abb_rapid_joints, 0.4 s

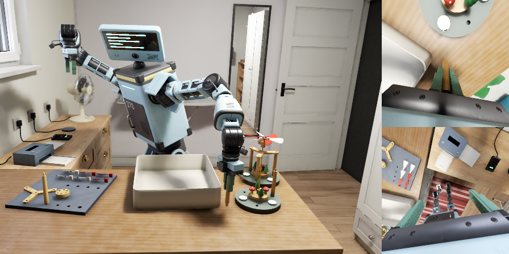R joints 138 28 -77 89 -61 115 -109, 412 -132 490, 0 0 -100, 0 -100 0, 110. L joints 57 114 -92 67 134 -57 -66, 84 814 115, 1 0 -100, 9 100 0, 14. Torso joints 473. Base. Camera 864 1630 666, -56 -78 -27, -82 58 3
T_ROB_R: MoveAbsJ [138.1,27.8,-77.5,89.4,-60.5,115.0,-108.8], vmax, fine, tool0;
T_ROB_R: g_MoveTo 110.0;
T_ROB_L: MoveAbsJ [56.8,113.6,-91.8,66.8,133.6,-56.5,-66.1], vmax, fine, tool0;
T_ROB_L: g_MoveTo 14.1;
Set_torso [472.8];
Set_base [0.0,0.0,0.0];

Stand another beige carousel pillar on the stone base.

T_ROB_L: MoveAbsJ [69.7,111.6,-110.6,48.6,142.9,-62.4,-85.0], vmax, fine, tool0;
T_ROB_L: g_MoveTo 0.3;
Set_base [-0.1,-0.1,0.0];
